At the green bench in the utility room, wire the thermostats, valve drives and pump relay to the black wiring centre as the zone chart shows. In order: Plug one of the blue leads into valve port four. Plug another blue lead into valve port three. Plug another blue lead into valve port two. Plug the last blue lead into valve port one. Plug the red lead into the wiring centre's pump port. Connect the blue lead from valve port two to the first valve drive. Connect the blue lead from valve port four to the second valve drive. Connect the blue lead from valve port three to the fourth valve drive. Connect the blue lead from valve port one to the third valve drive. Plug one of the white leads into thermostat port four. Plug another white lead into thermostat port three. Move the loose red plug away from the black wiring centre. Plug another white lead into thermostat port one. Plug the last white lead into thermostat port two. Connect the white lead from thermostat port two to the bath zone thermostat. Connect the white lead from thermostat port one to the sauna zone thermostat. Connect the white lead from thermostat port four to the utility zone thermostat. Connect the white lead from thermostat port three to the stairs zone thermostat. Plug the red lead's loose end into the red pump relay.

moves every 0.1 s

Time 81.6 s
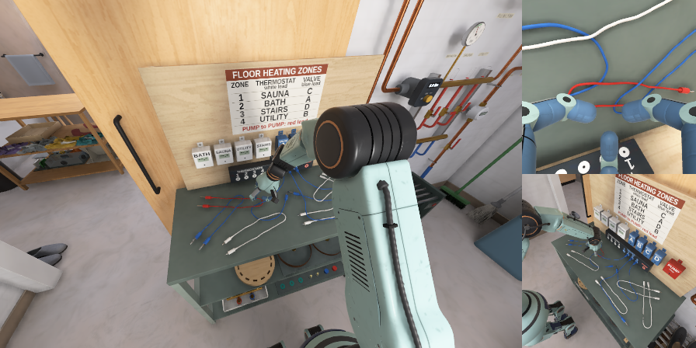C542 R494643378460591508410459517028t500478632i519511633m481511633e534531307

R460503472499469501500
R460503472499470502500
R459503471499469502500
R459503472500470502500
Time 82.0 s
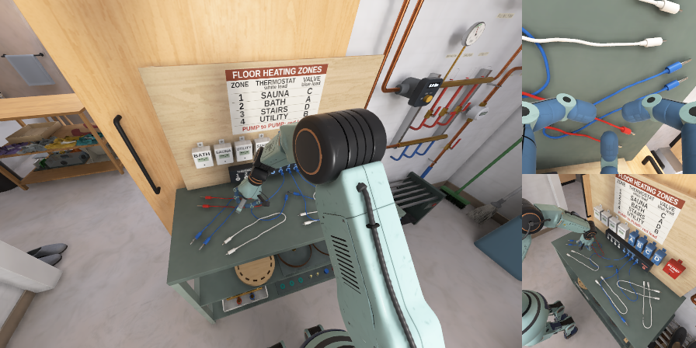C542 R476645365460591488413458476028t500478632i519511633m481511633e527534308

R458504471500469501500
R459506472499470501500
R460512472499471501500
R461518473499471502500
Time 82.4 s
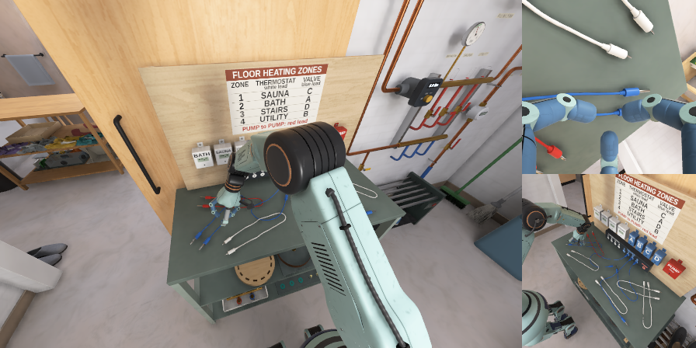C542 R460648353467590473429457444028t500478632i519511633m481511633e515540309

R466522476499475501500
R471524479499479501500
R478519485500485501500
R485514490500490501500
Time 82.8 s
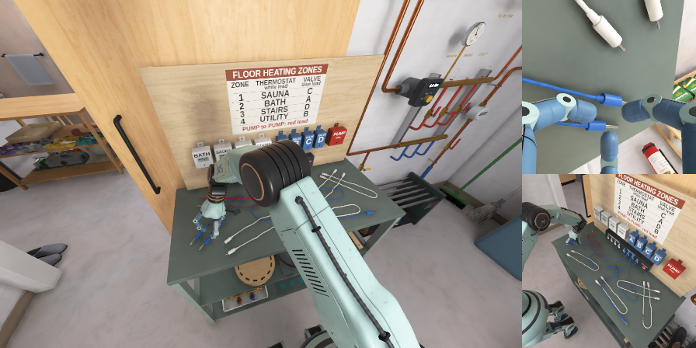C542 R447657344477590463451456424028t500478632i519511633m481511633e505550311

R493507494500495501500
R498502498
R501500500500500500500
hold
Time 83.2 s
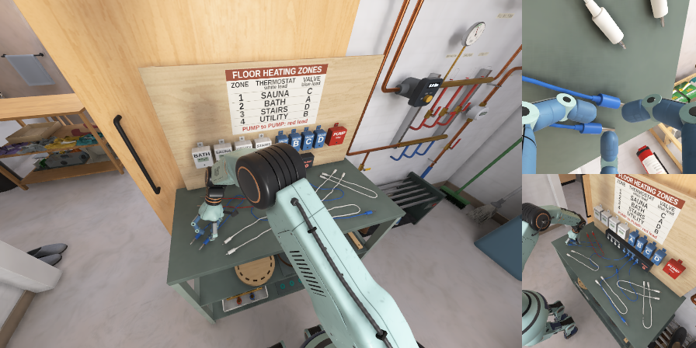C542 R446659343478590462455456422028t500478632i519511633m481511633e503552312

Rt500506503
Rt500507507
Rt500514500
Rt500520490
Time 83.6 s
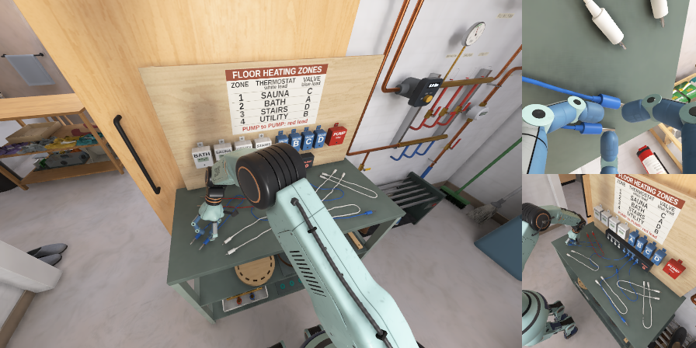C542 R446659343478590462455456422021t500489636i519511633m481511633e503552312

Rt500520489
Rt500518488
Rt500517486
Rt500516485
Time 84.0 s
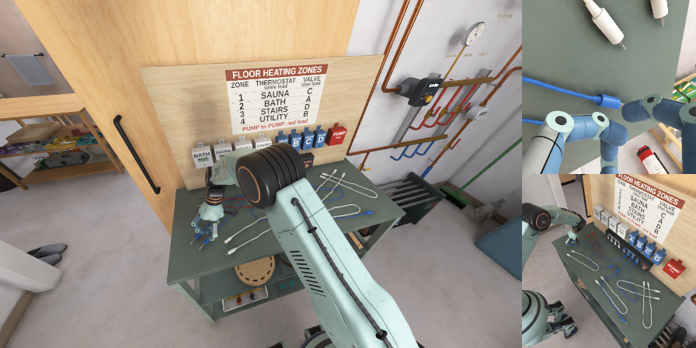C542 R446659343478590462455456422022t500513619i519511633m481511633e503552312

Rt500514484
Rt500512484
Rt500508489
hold
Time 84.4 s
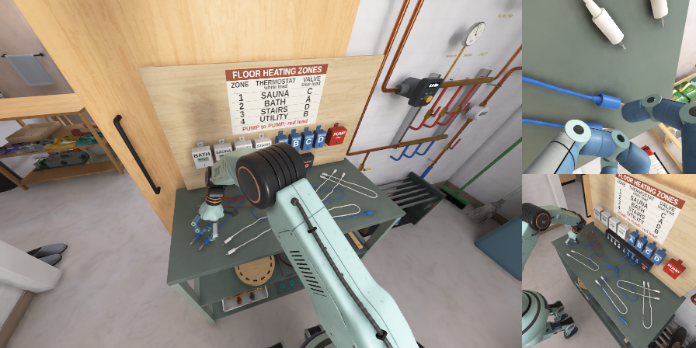C542 R446659343478590462455456422031t500526602i519511633m481511633e503552312

hold
R498507499500501500500t500501501
R497514498500502500500
R498517497
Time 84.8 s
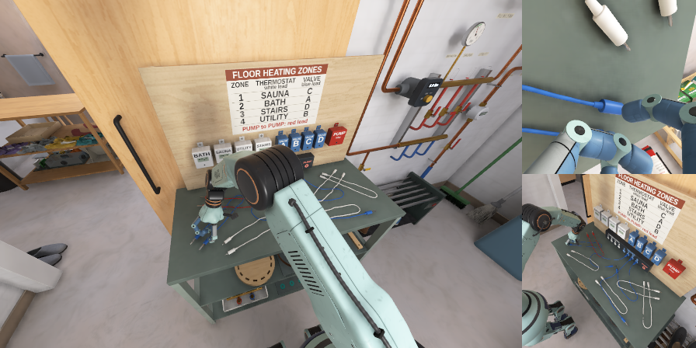C542 R445663342477590462454456423032t500528602i519511633m481511633e502553312

R499515498500501500500
R499513499
R500511500
R500506500
